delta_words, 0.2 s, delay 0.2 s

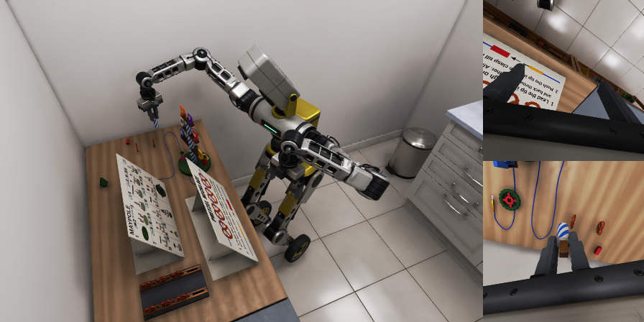R -440 926 1206, -1 100 0, -66 0 -75, 18. L 150 833 687, 0 100 0, 66 0 -75, 110. Base. Camera 1147, 0 72 70, 100 1 0

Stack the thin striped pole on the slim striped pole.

R right 38 up 62 near 67 ccw 1 close 18 L right 0 B500500500
